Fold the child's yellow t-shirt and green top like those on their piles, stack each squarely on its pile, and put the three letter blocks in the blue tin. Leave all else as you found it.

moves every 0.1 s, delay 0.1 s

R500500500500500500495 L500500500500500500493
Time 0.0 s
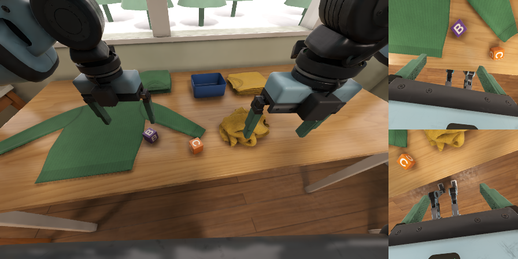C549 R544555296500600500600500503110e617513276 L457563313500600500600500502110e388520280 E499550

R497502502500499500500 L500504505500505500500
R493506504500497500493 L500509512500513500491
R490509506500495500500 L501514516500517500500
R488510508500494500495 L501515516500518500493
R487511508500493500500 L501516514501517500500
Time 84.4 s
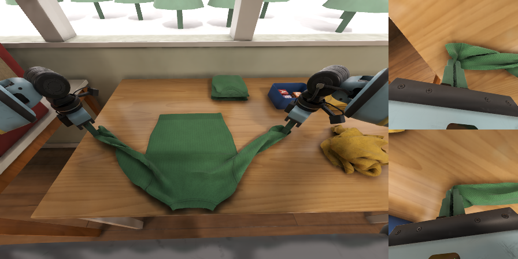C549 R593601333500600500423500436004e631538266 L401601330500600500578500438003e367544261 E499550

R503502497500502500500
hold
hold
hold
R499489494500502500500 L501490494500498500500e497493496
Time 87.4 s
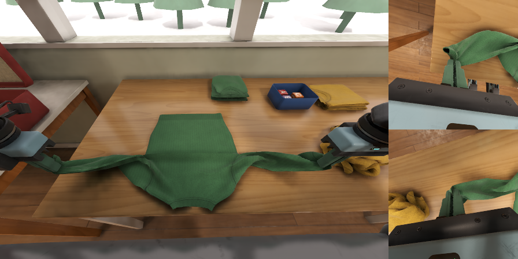C549 R590583292500600500400500500003e644536238 L405583290500600500600500503003e355538232 E499550

R500503523500519500500 L499503523500481500500
R500504523500518500500 L499504523500482500500
R500505523501517500500 L499505522501483500500
R499505523501517500500 L500505522501483500500
R499506523500516500500 L500506523501484500500
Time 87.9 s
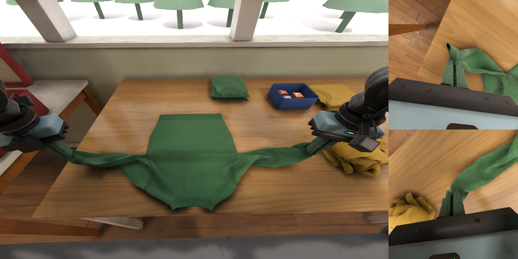C549 R589585306500600500407500537003e641536248 L405586303500600500592500539003e358539242 E499550

R499507523500515500500 L500506524501485500500
R499507523501514500500e493495516 L500507524500486500500e506499517
R500508524501514500500e492494516 L500508524500486500500
R500509524500514500500 L500509524501486500500
R499511524500514500500 L500511524501486500500
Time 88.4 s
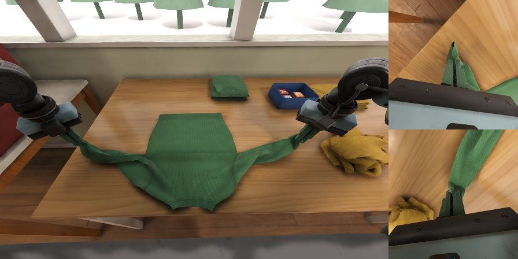C549 R589589319500600500420500561003e637534257 L405589316500600500578500563003e362539252 E499550

R499512525500513499500 L500512525500487500500
R499512525500511500500 L500512524500489500500
R498511524501509500500 L501512524501491500500
R497511523501507500500 L502511523501493500500
R496510522501505500500 L503510522500495500500
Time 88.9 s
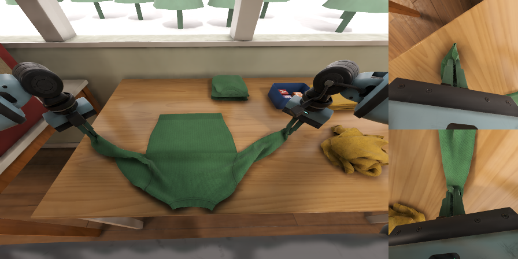C549 R588595331500600500433500574003e632536265 L406595328500600500565500576003e366542260 E499550

R496510521500504500500 L504509522500496500500
R495508521500503500500 L505509521
R494508519 L505508519501499500500e511500514
R496505512 L504505512501499500500
hold
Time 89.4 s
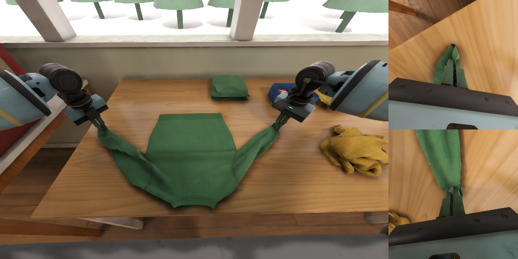C549 R585600342499600500437500578003e625538274 L408600339500600500561500579003e373543269 E499550

hold
hold
hold
R500500500500501500520 L500500500500500500521
hold
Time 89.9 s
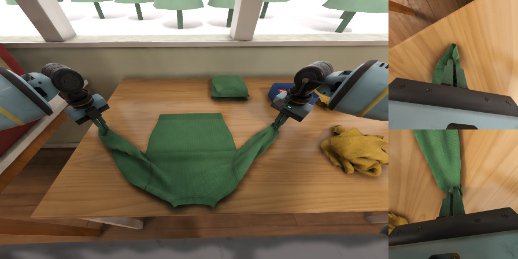C549 R585600342500600500437500578003e624538275 L408600339500600501561499580003e374543270 E499550

hold
hold
hold
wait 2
R499488499500494499500 L500488500499505500500
R499477499500488499504e500487499 L501476499499511500503
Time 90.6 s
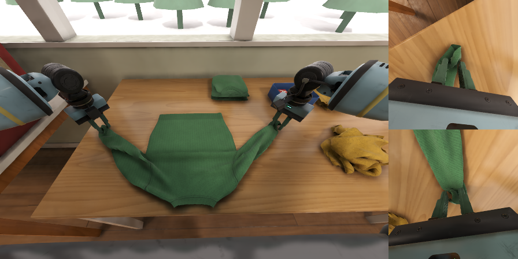C549 R585600342500600500437500577023e624538275 L408600339500600500561500579024e374543270 E499550

R498474499500486500500 L502473498500513500500
R498479498500486500500 L502479497499514500500
R497487497500486500500 L502487498499514500500
R497494497500486500500 L503494498500514500500
R496498496500486500500 L504499497500514500500
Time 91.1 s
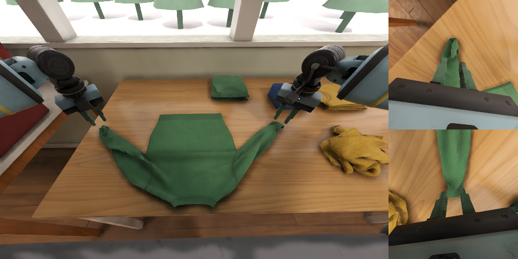C549 R584589341500600500417500556027e625533274 L410589338500600500581500559027e374539270 E499550

R496500496500486500503 L504500496500514500503
R495500495500485500500 L505500495500515500500
R494500494500485500500 L506500495500515500500
R493499494500485500500 L507500494500514500500
R492500493500485500500 L507500493500514500500
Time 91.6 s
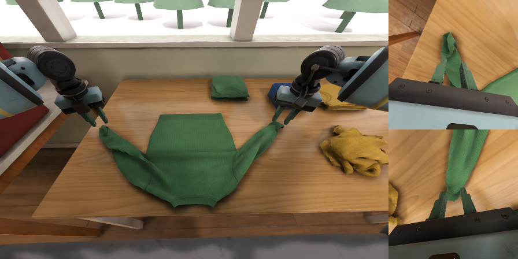C549 R581589338501600500405500530030e625534274 L413589336500600500594500534030e373540269 E499550

R492500492500485500500 L508500493500515500500
R492500492500485500500 L509500492500515500500
R491500491500485500500 L510500491500515500500
R490500490500485500503 L510500491500515500503e499496499
R489499490500485500500e500497500 L511499490500515500500
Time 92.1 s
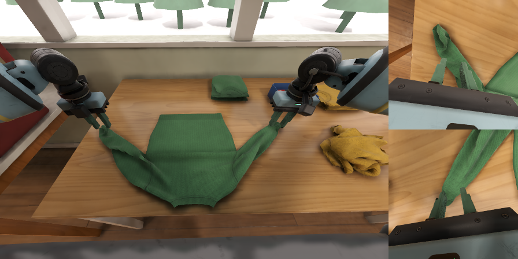C549 R576589333501600501400501501033e626534273 L418589331500600500600500506033e373539268 E499550

R489499489499485500500e499496501 L512499489499515500500
R488500488499485500500 L513500489499515500500
R487500488500485501500 L513500489500516500500
R486500487500484501500 L514500488500516500500
R486500486500484500500 L515500487500516500500
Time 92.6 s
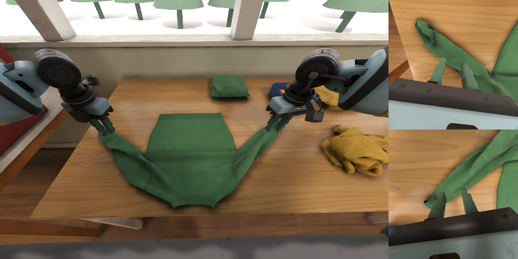C549 R569588326500600500404500472033e626532273 L425588324500600500597500476033e372539268 E499550

R485500486500484500500 L516500486500516500500
R484500486500484500500 L516500485500516500503
R484500485500484500500 L517500485500516500500e501497501
R483500484500484500503 L517500485500516500500
R482500483500484500500 L518500484499516500500
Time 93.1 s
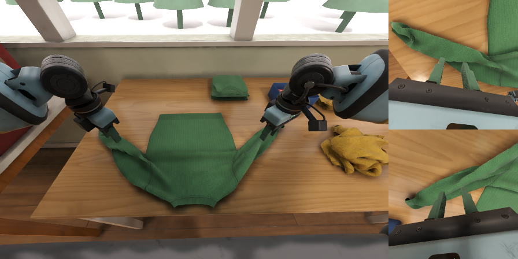C549 R561588318500600501417501444036e625533274 L434588316499600501585501448036e373539269 E499550

R482500482499483500500 L519500483499516500500
R481500482499483500500 L520500483500517500500
R480500481500483501500 L521500482500517500500
R480500481500483501500 L521500481500517500500
R480500480500483500500 L522500481500517499503
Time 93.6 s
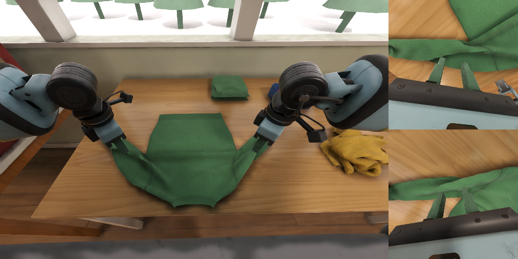C549 R550588308500600501439500421036e622533277 L445588307499600500564501423036e376540272 E499550

R479500480500483500500e488496510 L522500480500517499500
R478500479500483500503e487495511 L523500479499518500500e511497511
R477500478500483500500e486497512 L524500479499518500500e514496513
R477500478499483500500e484498513 L525500479500517500500
R476500477499482500500e482499514 L525500478500518500500
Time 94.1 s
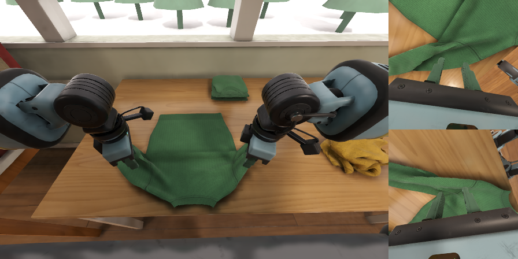C549 R538588296500600500468500405039e614531283 L458588295500600500535500406039e382539278 E499550

R475500476500482500500e479498515 L525500477500518500500
R475500476500482500500e477498515 L526500476500518500500
R476499477500483501500e476499514 L525500478500517500500
R485500486500489501500e485499508 L516500487500511500500
R495501495 L505501495
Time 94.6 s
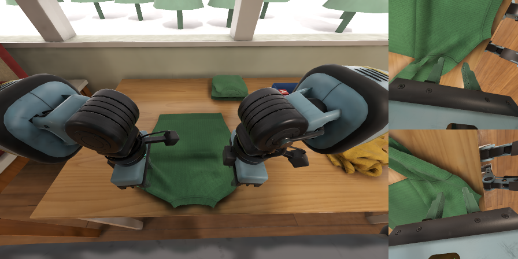C549 R526587284500600501497501400039e605529290 L470587284499600501506501400039e392538285 E499550

hold
L500501500
R501501500 L500501500
R500508497 L501507498
R500516494499499500500 L501515496500501499500
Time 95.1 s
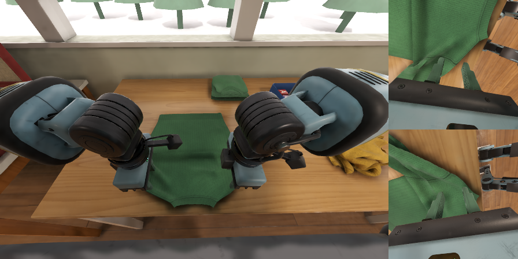C549 R526590284499600500498500400039e603531291 L470590283499600500505501400039e393539287 E499550

R500521493 L500521494499502499500
R500522492500499499500 L500523494499502500500
R499521492500498499500 L500522494500502500500
R499518493 L500518495
R500511496 L500510497
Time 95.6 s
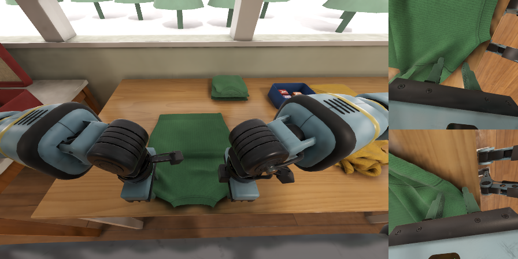C549 R525601280500600500501500400039e601538292 L470601280500600500502500400039e393547286 E499550

hold
hold
L500500500
L500501500
R500501501
R500502500 L500502500
